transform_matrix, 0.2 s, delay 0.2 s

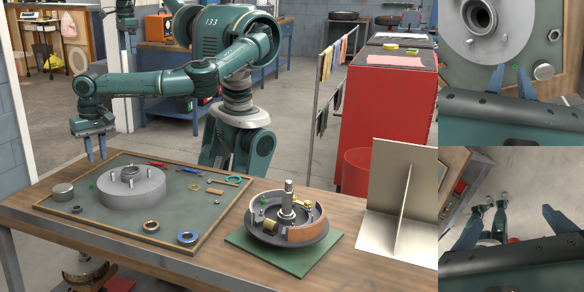R 302 -286 1188, 0 0 -100, 0 -100 0, 110. L 582 209 981, 0 0 -100, 100 8 0, 25. Base. Camera 810 1270 1444, -47 -79 -39, -86 51 0
right matrix: 1.000 0.000 0.000 0.302 0.000 -1.000 0.000 -0.286 0.000 0.000 -1.000 1.188; gripper: 0.110
left matrix: -0.077 0.997 -0.002 0.582 0.997 0.077 0.000 0.209 0.000 -0.002 -1.000 0.981; gripper: 0.025
base: 0.000 0.000 0.000

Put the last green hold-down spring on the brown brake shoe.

left matrix: -0.260 0.966 0.004 0.604 0.966 0.260 0.001 0.181 0.000 0.004 -1.000 0.928
